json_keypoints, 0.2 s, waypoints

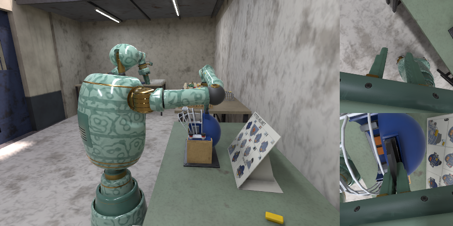R 513 -226 1056, 1 -1 -100, 70 -71 1, 4. L 466 355 1170, 25 -3 -97, -12 -99 0, 33. Base. Camera -361 -979 1327, 60 76 -26, 78 -62 -2
{"right": {"points": [511.2, -225.4, 1176.1, 504.1, -217.6, 1055.9, 521.1, -234.7, 1056.2]}, "left": {"points": [436.2, 359.6, 1285.8, 462.7, 329.0, 1169.7, 469.3, 381.8, 1169.5]}, "base": [0.0, 0.0, 0.000]}

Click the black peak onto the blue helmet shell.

{"right": {"points": [509.4, -225.7, 1172.8, 503.3, -219.4, 1052.7, 517.5, -233.7, 1052.9]}, "left": {"points": [436.4, 359.3, 1285.8, 462.8, 328.7, 1169.8, 469.4, 381.6, 1169.6]}}
